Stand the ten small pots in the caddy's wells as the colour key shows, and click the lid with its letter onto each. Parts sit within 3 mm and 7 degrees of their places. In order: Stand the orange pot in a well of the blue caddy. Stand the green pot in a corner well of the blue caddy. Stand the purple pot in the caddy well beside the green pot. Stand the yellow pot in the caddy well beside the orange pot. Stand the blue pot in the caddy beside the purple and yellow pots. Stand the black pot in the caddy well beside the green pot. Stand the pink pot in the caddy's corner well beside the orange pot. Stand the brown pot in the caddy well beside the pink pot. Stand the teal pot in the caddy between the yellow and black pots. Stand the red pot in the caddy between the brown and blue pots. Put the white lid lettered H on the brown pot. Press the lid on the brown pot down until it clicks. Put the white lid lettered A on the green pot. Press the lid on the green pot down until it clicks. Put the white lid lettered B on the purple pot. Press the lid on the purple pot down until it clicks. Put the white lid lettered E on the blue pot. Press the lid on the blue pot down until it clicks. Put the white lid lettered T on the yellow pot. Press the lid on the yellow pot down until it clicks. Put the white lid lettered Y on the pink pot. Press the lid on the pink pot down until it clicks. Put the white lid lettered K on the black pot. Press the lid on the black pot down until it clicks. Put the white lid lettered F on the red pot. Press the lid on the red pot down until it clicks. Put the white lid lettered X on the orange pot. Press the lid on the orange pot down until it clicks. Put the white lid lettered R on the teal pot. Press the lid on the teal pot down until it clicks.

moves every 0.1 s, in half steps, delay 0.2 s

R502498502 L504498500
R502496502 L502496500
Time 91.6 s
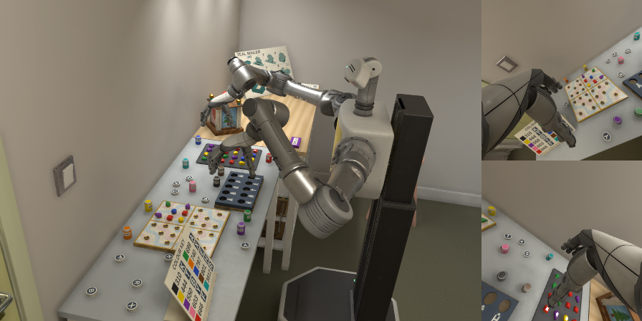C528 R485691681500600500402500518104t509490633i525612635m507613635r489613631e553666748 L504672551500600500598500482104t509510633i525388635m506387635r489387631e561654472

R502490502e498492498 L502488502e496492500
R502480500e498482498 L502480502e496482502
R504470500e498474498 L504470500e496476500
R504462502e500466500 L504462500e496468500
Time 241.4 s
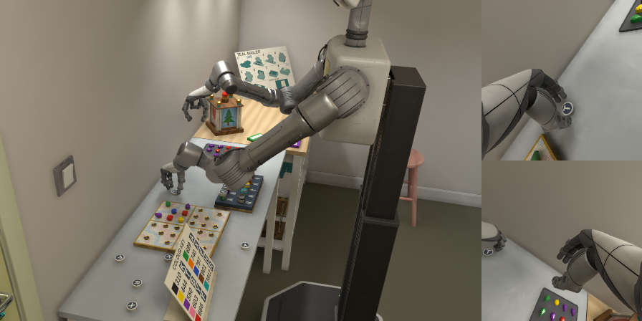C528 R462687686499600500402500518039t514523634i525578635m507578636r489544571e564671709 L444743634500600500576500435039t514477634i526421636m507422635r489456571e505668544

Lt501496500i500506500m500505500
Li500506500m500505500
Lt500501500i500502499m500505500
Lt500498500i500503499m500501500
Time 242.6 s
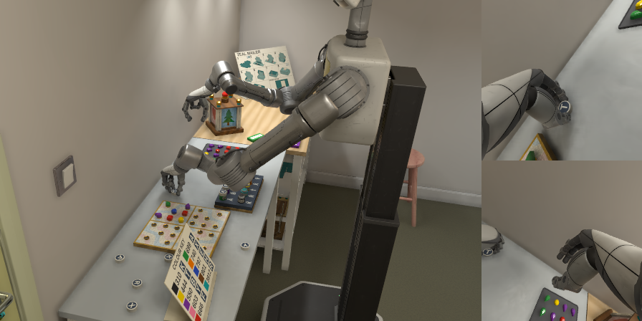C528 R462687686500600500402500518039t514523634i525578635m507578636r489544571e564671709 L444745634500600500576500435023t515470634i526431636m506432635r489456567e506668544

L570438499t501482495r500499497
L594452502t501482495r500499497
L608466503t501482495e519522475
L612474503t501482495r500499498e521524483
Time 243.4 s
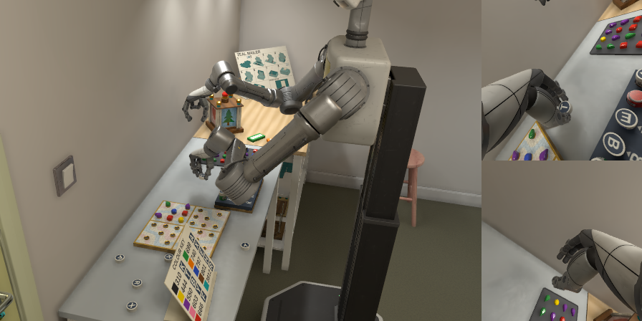C528 R462687686500600500402500518039t514523634i525578635m507578636r489544571e563672710 L475726635499600501576501435023t515470634i526431636m507432635r489454560e509672531

L612482503t501482495e534528510
L606488503t501482495e537528514
L594498502t501482495e537528514
L574504501t501482495e531522513
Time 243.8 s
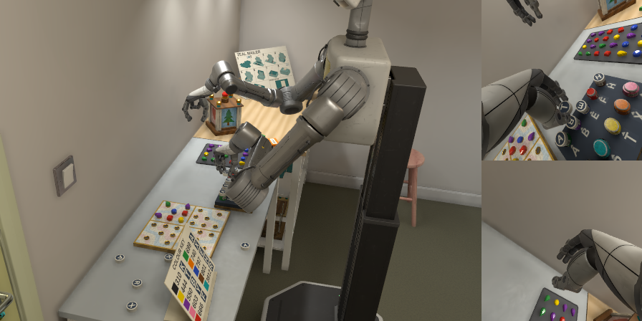C528 R462687686499600500402500518039t514523634i525578635m507578636r489544571e563671710 L499722636499600501576501435023t515470634i526431636m507432635r489454560e516679531

L550506502t501482495e522514509
L528506499t501482495e512508505
L514504497t501482495e504504504
L508502498t501482495e500500502
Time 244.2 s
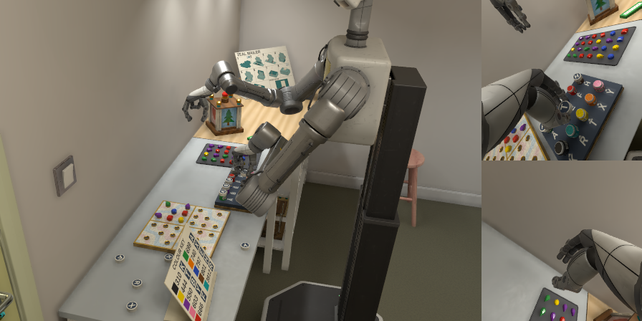C528 R462687686499600500402500518039t514523634i525578635m507578636r489544571e563672709 L514722637500600500576501435023t515470634i526431636m507432635r489454560e524684533

Lt500482495
Lt500482495
Lt500482495
Lt500482495
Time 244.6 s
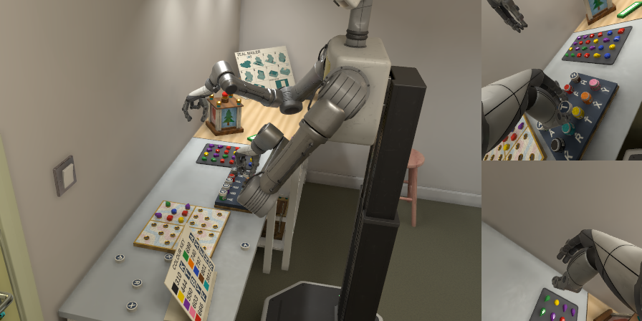C528 R462687686499600500402500518039t514523634i525578635m507578636r489544571e563671709 L517723637500600500576500435023t515470634i526431636m507432635r489454560e524684533

Lt500482495
Lt500482495
L502502500t500482495
L502516504t500482495
L504532506t500482495
L504538504t500482495
L502538500t500482495
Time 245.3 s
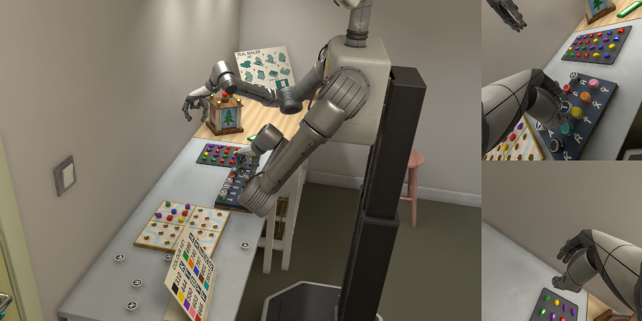C528 R462687686499600500402500518039t514523634i525578635m507578636r489544571e563672709 L517724638500600500576500435023t515470634i526431636m507432635r489454560e525685534

L502528498t500482495
L502518498t500487497i499508498m500505498
L502514498t500495499i500503499m500502499
L502510498t500501500i500499500m500499500
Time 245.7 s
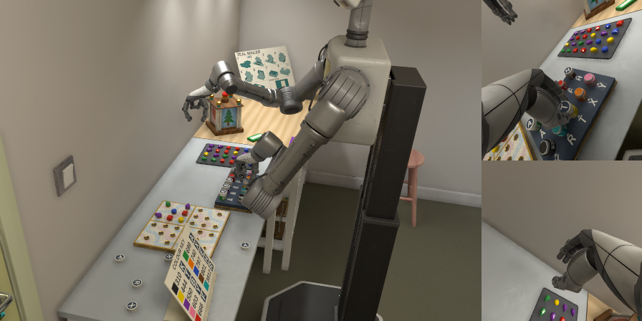C528 R462687686499600500402500518039t514523634i525578635m507578636r489544571e563672709 L517732638500600500576500435023t515470634i526431636m507432635r489454560e528686534

L502504498
Li499499500m500499500
Lt500501500i500499500m500499500
L500500498t500503500i500497500m500497500
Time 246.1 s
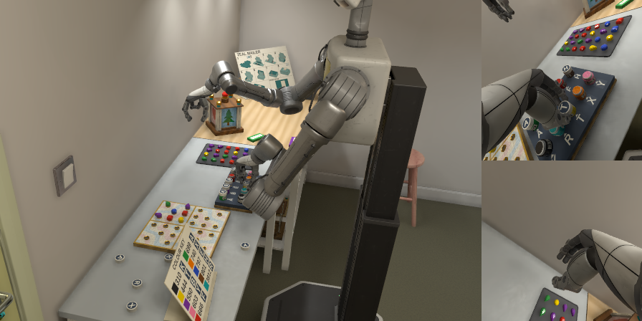C528 R462687686499600500402499518039t514523634i525578635m507578636r489544571e563672709 L517735639500600500576500435025t515472634i526430636m507431635r489454560e528687534

Lt499507500i500492500m500492500r500501503
Lm500492500r500502506
L502496498t500502500i500496499m500495500r500503507
L502490498t500499500r500501506
L500482498r500500505e488494503
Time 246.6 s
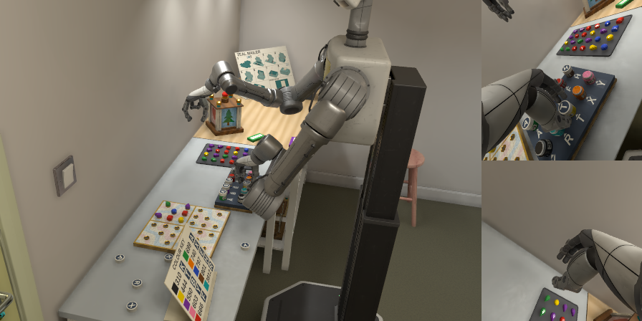C528 R462687686500600500402500518039t514523634i525578635m507578636r489544571e563672709 L517735639500600500576500435039t514478634i526422636m507423635r489455563e528687534

L498474500500498502500r500500503e486492505
L494472506502500504500
L487480515506500506500
L483490519508500508500
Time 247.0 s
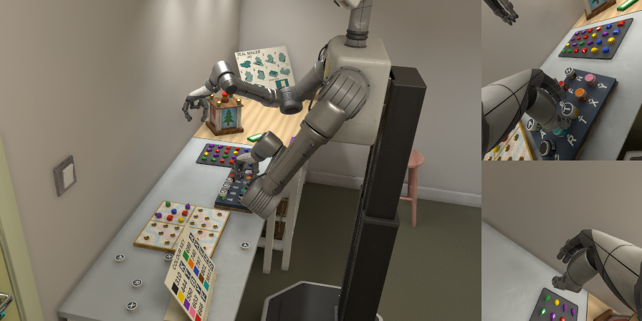C528 R462687686499600500402500518039t514523634i525578635m507578636r489544571e563672709 L517731639499600500576501435039t514477634i526422635m507422635r489456571e527686534

L485500515506500508500
L490508510504500506500
L496518504
L500522498
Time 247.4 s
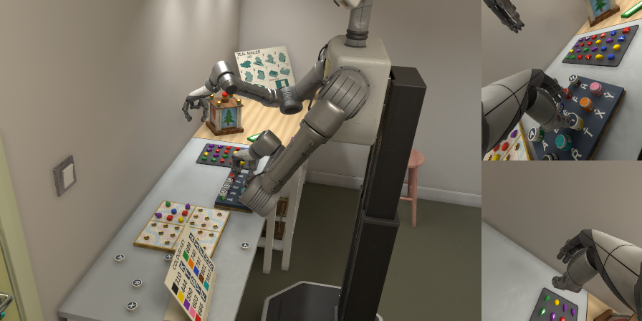C528 R462687686499600500402500518039t514523634i525578635m507578636r489544571e563672709 L513730643494600505576508435039t514477634i526422635m507421635r489457571e526685536

L500524494
L500528494
hold
L498528496
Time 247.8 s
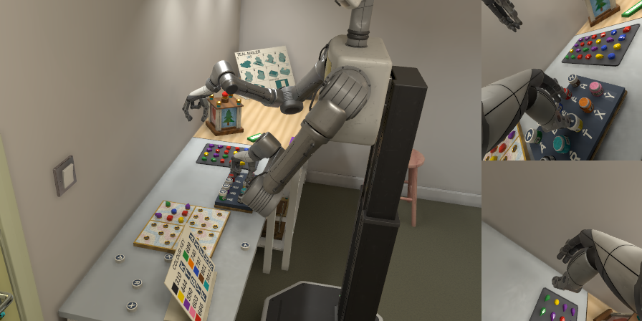C528 R462687686499600500402499518039t514523634i525578635m507578636r489544571e563671709 L513731643494600505576508435038t514476633i526422635m507421635r489457571e527686536

Lt499503501
hold
L500524496t499503502
L500510496e500502494
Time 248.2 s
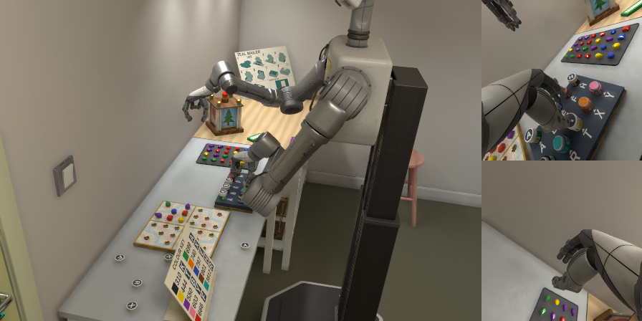C528 R462687686499600500402499518039t514523634i525578635m507578636r489544571e563671709 L513732643495600505576507435038t514476633i526422635m507421635r489457571e527686536

L500498492e498498490
L499486486e497498484
L503476472e497496472
L505476442t500500499e496496444
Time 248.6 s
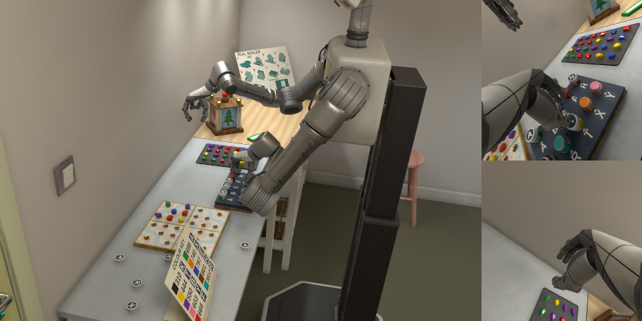C528 R461687686500600500402500518039t514523634i525578635m507578636r489544571e563672709 L512731643495600505576507435039t514477635i526422635m507421635r489457571e526685536

L506484414t500499499e498492418
L505496396498500498500e504490402
L505504390t500499500e507484396
L505508388498500496500e511478393
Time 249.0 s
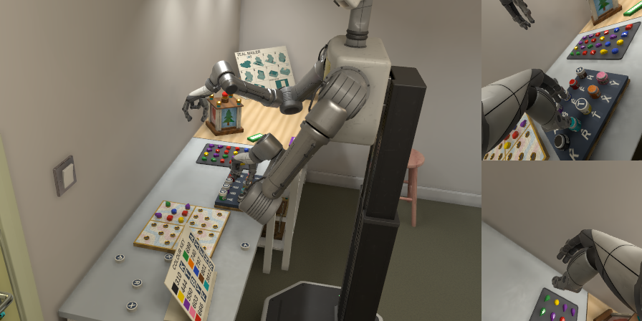C528 R462687686499600500402499518039t514523634i525578635m507578636r489544571e563672709 L513727629494600506576509436040t514478634i526422635m507421635r489457571e526685525

L505508390498500496500e515472393
L505508390496500498500e517466395
L507508390496500498500e519458397
L505508390498500496500e522452399
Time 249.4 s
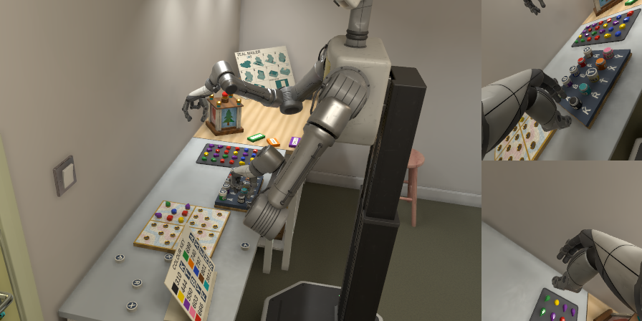C528 R462687686499600500402500518039t514523634i525578635m507578636r489544571e563672710 L514729605496600504576506435039t514477634i526422635m507421635r489457571e528680501

L505510390498500496500e526446401
L505510390496500496500e530440405
L505510392e532434412
L505512394498500498500e534432418
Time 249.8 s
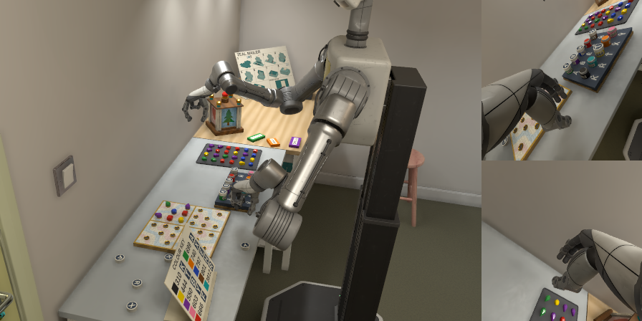C528 R462687686500600500402500518039t514523634i525578635m507578636r489544571e563672709 L515730581498600502576503435039t514477634i526422635m507421635r489457571e534670479

L506514400498500498500e533434428
L506516416
L505516436
L502512460
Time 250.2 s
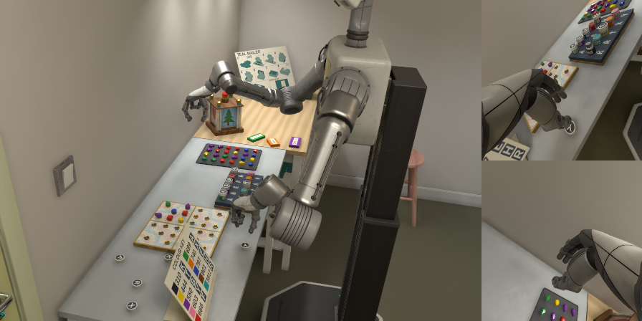C528 R462687686499600500402500518039t514523634i525578635m507578636r489544571e563672709 L516733561499600501576501435039t514477634i526422635m507421635r489457571e542656461

L501508478
hold
L502500498
L502500500
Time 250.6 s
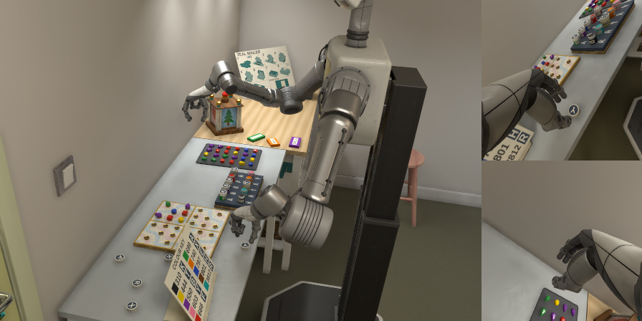C528 R462687686500600500402500518039t514523634i525578635m507578636r489544571e563671709 L516736551500600500576501435039t514477634i526422635m507421635r489457571e547650455

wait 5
L502498502
hold
L502500502
hold
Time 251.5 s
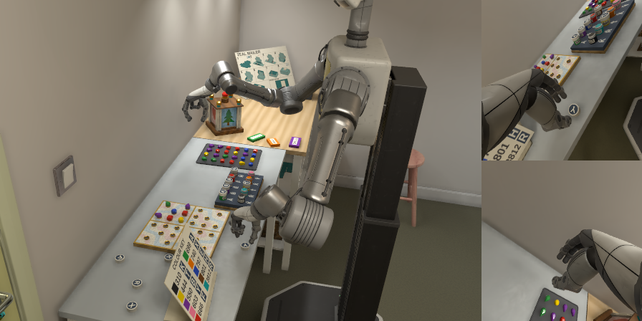C528 R462687686500600500402500518039t514523634i525578635m507578636r489544571e563671709 L516736551500600500576501435039t514477634i526422635m507421635r489457571e547650455

hold
L502514506
L505532512
L504540510500498498500
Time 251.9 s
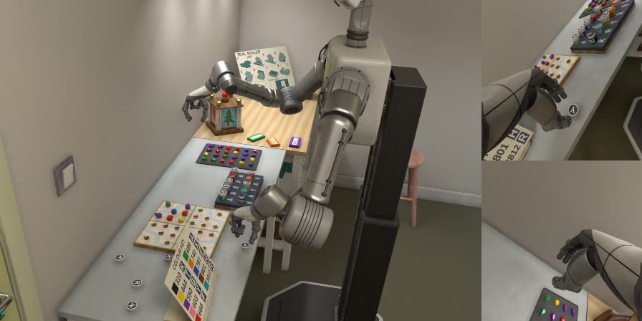C528 R462687686500600500402500518039t514523634i525578635m507578636r489544571e563671709 L516736551500600500576501435039t514477634i526422635m507421635r489457571e547650455

L502538504t500498500i500501500m500502500e497522516
L502528502500500500500t501495500i500505500m500505500
L502518500t501495500m500505500
L502508500t501495500i500505500m500505500
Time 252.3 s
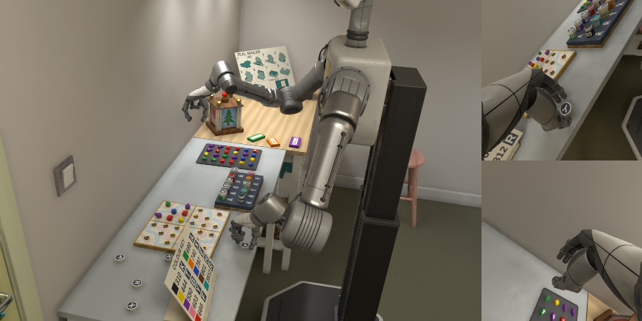C528 R462687686500600500402500518039t514523634i525578635m507578636r489544571e563672709 L516745553501600500577500436037t514476634i526422635m507423635r489457571e548656458

Lt501496500i500505500m500505500
Lt501496500i500505500m500505500
Lt500500499i499505500m500501500
Lt500496499i499501500m500502499
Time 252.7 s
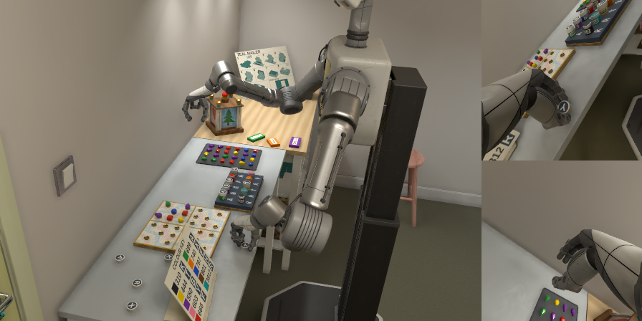C528 R462687686499600500402499518039t514523634i525578635m507578636r489544571e563672709 L516746553500600500576500435026t515471634i526429635m507429636r489457571e548657459

Lt501488497i499503499m500505498r500500498
Lt502482495i499505498m499507497r500500497
Lt502482495i499507498m499508497r500500497
L502496500t501483496i499508498r500500497
L502482500t501484496m500509497r500500497
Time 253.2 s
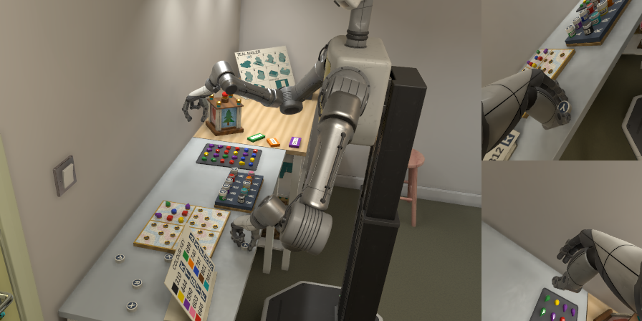C528 R462687686500600500402500518039t514523634i525578635m507578636r489544571e563672709 L516746553500600500576500435024t515470634i526430635m507430635r489456569e548657459

L502466504t501484496r500500497
L501446520t501484496r500499497
L502434540498502500500t501484496r500499497
L505442570498506500500t501484496r500499497e452518536
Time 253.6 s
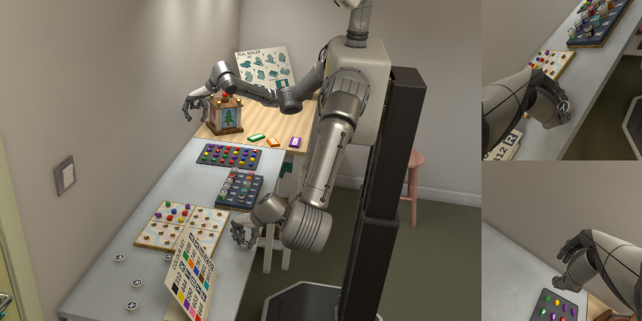C528 R462687686500600500402500518039t514523634i525578635m507578636r489544571e563672709 L516743553500600500576500435023t515469634i526430635m507430635r489456565e547655458

L506458596500508500500t501483496r500499498e445540561
L507472608500510500500t501483495r500499498e443554577
L507480610500512500500t500483495r500498499e446556586
L509484608500512500500t500484495e446550592
